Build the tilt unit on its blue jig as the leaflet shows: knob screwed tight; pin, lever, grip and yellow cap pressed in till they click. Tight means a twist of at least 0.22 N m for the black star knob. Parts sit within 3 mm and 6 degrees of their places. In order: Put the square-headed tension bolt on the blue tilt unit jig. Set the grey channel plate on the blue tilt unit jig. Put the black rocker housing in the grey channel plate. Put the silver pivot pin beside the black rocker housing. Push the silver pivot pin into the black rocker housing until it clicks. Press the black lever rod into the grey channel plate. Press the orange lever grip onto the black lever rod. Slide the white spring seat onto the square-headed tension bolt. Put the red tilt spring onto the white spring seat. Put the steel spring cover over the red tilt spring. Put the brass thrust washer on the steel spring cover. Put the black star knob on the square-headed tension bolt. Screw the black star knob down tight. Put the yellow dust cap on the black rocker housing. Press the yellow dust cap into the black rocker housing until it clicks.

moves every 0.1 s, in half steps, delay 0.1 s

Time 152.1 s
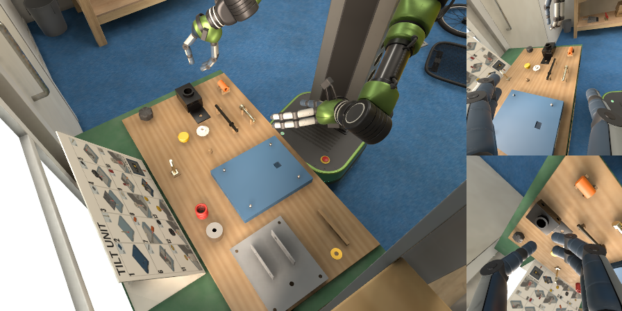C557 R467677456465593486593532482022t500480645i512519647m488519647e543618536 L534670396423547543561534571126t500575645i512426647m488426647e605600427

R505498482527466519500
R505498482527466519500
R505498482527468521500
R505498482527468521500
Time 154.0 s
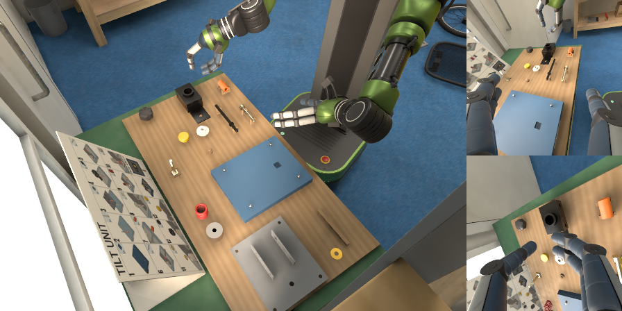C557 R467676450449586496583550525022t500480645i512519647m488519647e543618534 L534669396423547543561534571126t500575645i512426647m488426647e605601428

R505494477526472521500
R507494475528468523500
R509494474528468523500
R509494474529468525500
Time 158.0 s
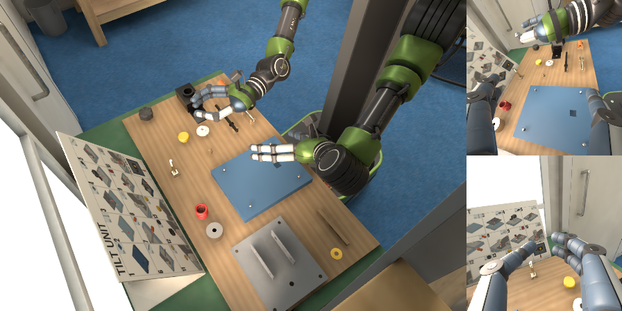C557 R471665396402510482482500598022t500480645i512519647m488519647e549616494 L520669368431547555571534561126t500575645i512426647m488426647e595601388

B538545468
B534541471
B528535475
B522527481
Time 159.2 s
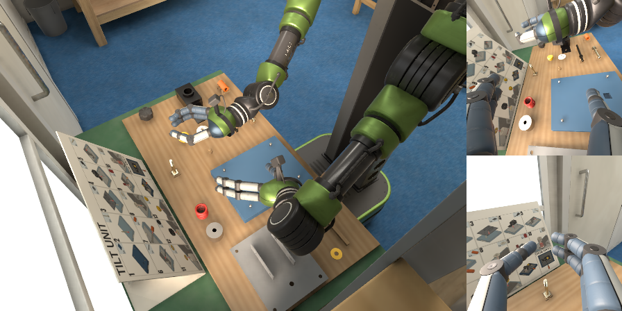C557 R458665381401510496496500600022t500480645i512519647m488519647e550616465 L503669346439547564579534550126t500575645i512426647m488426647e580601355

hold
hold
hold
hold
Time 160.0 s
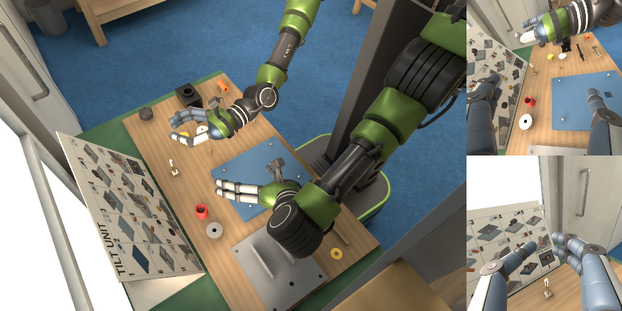C557 R458667380401510496496500600022t500480645i512519647m488519647e549617465 L502671345439547564579534550126t500575645i512426647m488426647e579602354

R501560502e495548491 L501560504e491542492
R501560504e495548489 L501560504e491542492
R501554502e496548493 L503554503e494544494
R501550502e497550497 L503548501e494546495
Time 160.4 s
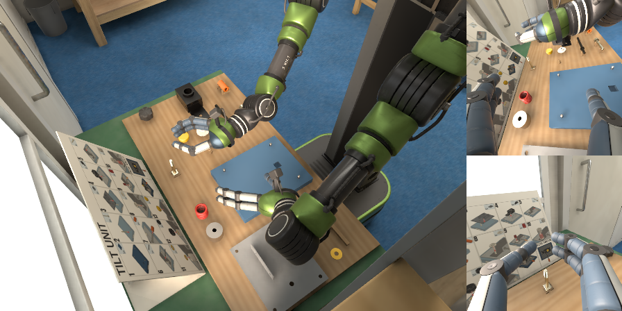C557 R458677380401510497496500600022t500480645i512519647m488519647e549625464 L502681345439547564579534551126t500575645i512426647m488426647e579610354

R501546502e499550498 L503546501e497548499
R503548501e499550498 L501548502e497548497
R503548501e499552498 L501548502e497550499
R503552501e497552497 L501550504e495548497
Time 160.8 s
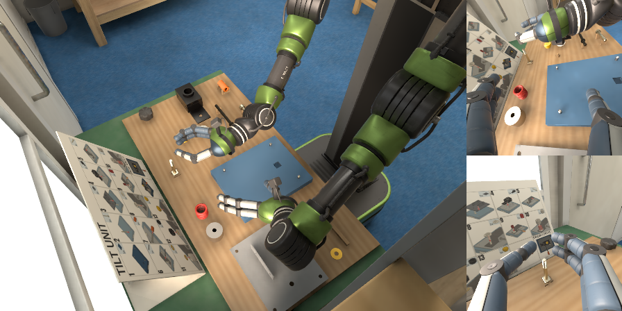C557 R458686380401510497496500600022t500480645i512519647m488519647e549634464 L502690345439547564579534551126t500575645i512426647m488426647e579618354

R501550502e497552499 L501548504e497550499
R501540504e501554504 L501540504e503554503
R501524504e502542506 L501524502e503544503
hold
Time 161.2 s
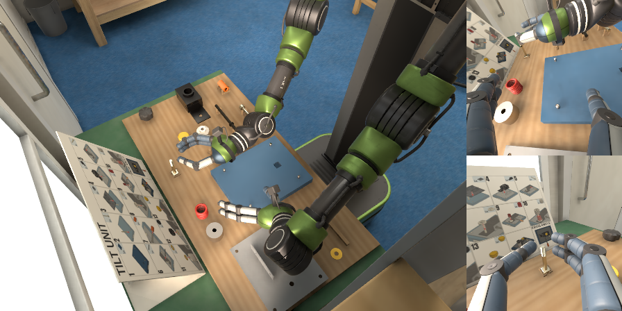C557 R458694380401510496496500600022t500480645i512519647m488519647e549644464 L502699345439547564579534551126t500575645i512426647m488426647e579628354

hold
hold
hold
hold
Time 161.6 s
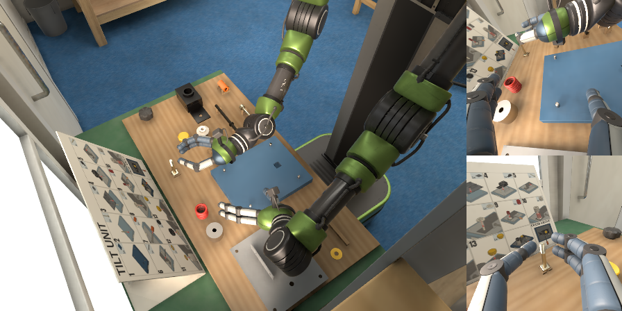C557 R458696380401510496496500600022t500480645i512519647m488519647e550647465 L502700345439547564579534551126t500575645i512426647m488426647e580631354

R502516499 Lt500495500i500505500m500505500
R503532497 Lt500488500i500512500m500512500
R503540495 Lt500493503i500505502m500505502
R498536494 Lt500499500i500501500m500501500
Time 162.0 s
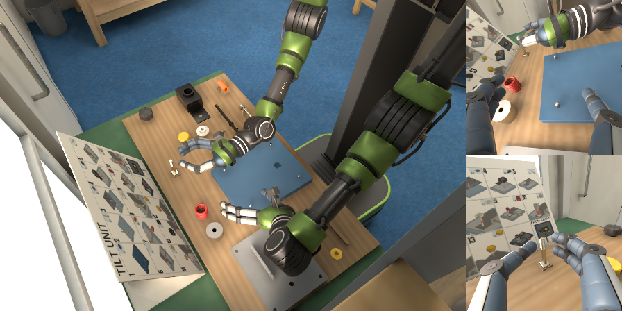C557 R458699380401510497496500600022t500480645i512519647m488519647e549646463 L502700345439547564579534551116t500567646i512434647m488434647e579631354

R497524497 Lt500498500i500500499m500500499
Lt500487501i500511501m500511501
Lt500501499i500500499m500500499
Lt500502499i500500499m500500499
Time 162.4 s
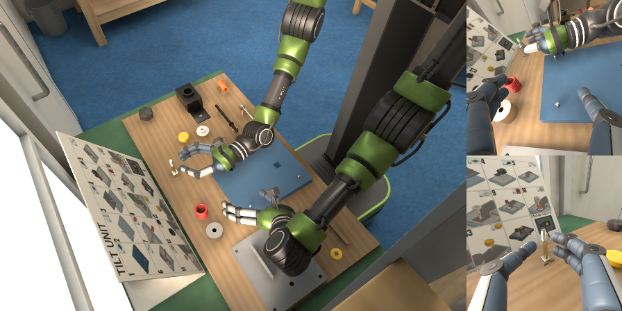C557 R458703379401510496496500600022t500480645i512519647m488519647e546644458 L502700345439547564579534551105t500560648i512439648m488439648e580631354

Lt500492501i500508501m500508501
Lt500499499i500501500m500501500
Lt500495501i500505501m500505501
R492500502 Lt500504498i500499499m500499499
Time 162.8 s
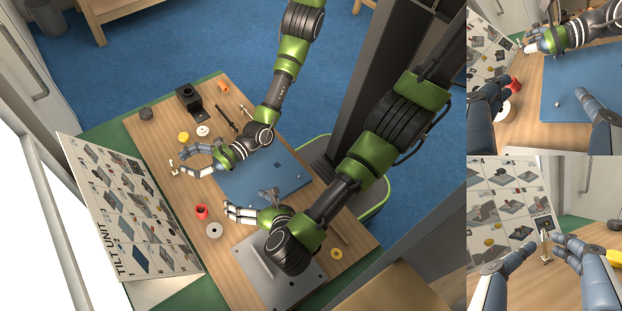C557 R458703379401510496496500600022t500480645i512519647m488519647e546644458 L502700345439547564579534551101t500559647i512441648m488441648e580631354

R476502503 Lt500499499i500502499m500502499
R463504503 Li500502499m500502499
R461504502500498500500 Lt500497499i500503499m500503499
R471502503 Lt500497500i500503500m500503500
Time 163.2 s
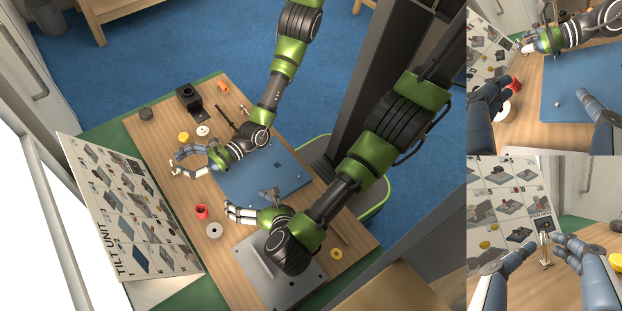C557 R453704379401510496496500600022t500480645i512519647m488519647e543643456 L502700345439547564579534551098t500559646i512444647m488444647e579631354

R484498503 Lt500496500i500503500m500503500
Lt500486501i500511501m500511501
Lt500498500i500502500m500502500
Lt500503500i500498500m500498500
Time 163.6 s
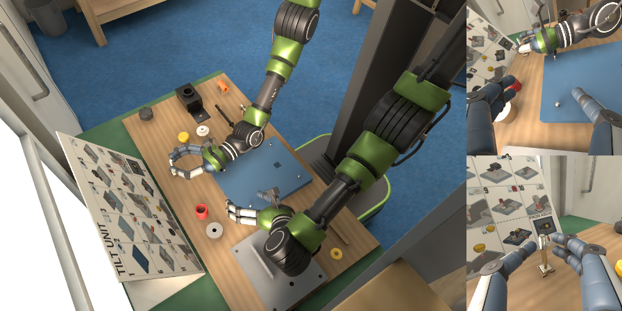C557 R450704379401510496496500600022t500480645i512519647m488519647e540641454 L502700345439547564579534551082t500550646i512451647m488451647e580631354

Lt500506499
Rt500501501i500498500m500498500
Rt500504501i500494500m500494500
Rt500505500
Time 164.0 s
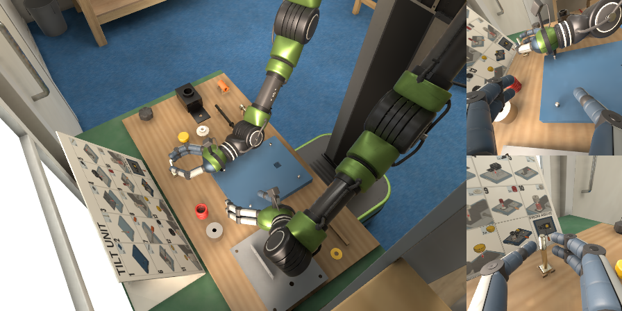C557 R450704379401510496496500600021t500480646i512518647m488518647e540641454 L502700345439547564579534551091t500555646i512447647m488447647e580631354

R501498502498500501500t500506500i500494500m500494500
Rt500506500i500494500m500494500
Rt500506500i500494500m500494500
R501498502497500499500t500506500i500494500m500494500
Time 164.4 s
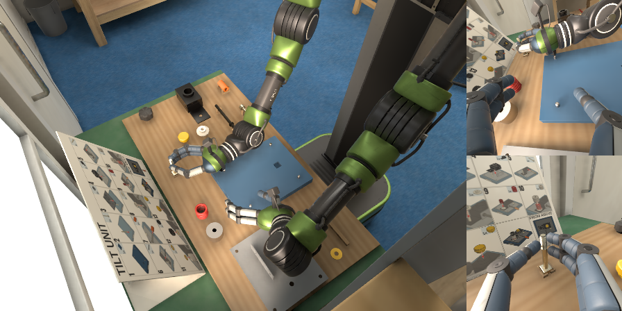C557 R450704379401510496496500600007t500487646i512511647m488511647e540641453 L502700345439547564579534551091t500555645i512447647m488447647e580631354

Rt500503499i500497499m500498499
R503498501500500500500t500506497i500495498m500496498
Rt500509495i500493496m500493496
R501498502t500510495i500492496m500492496
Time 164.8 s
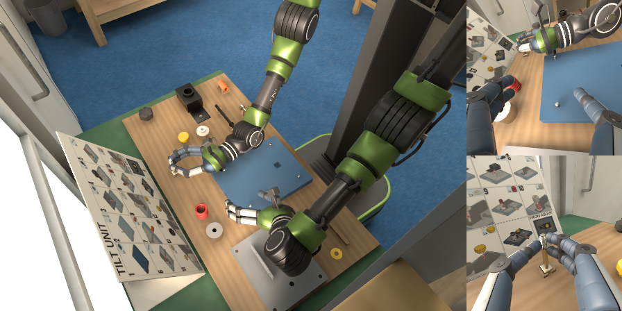C557 R450704379401510496496501600005t500488646i512510648m488510647e540641453 L502700345439547564579534551091t500555645i512447647m488447647e580631354

R501498502502500499500
Rm500493497
R501492504
R501486504
